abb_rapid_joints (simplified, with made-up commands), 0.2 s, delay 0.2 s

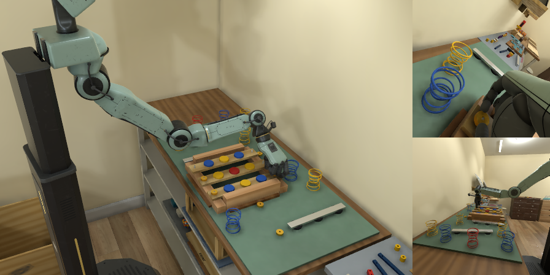R joints 16 41 58 -35 -86 71, 715 -303 62, 1 0 -100, 2 -100 0, 9, tips 18 37 128, 25 76 131, 8 54 76, -14 52 68. Torso joints 663. Camera -312 -1288 1112, 48 71 -52, 83 -56 -1
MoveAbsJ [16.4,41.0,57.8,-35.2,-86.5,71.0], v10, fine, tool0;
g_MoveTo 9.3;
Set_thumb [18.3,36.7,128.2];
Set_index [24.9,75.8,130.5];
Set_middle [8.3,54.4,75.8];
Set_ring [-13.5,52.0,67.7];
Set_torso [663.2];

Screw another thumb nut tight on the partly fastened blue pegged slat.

MoveAbsJ [15.3,49.5,41.3,-37.1,-91.7,90.5], v400, fine, tool0;
g_MoveTo 0.0;
Set_thumb [26.7,52.7,121.3];
Set_index [26.6,59.9,122.3];
Set_middle [8.3,54.5,75.8];
Set_ring [-13.5,52.1,67.7];
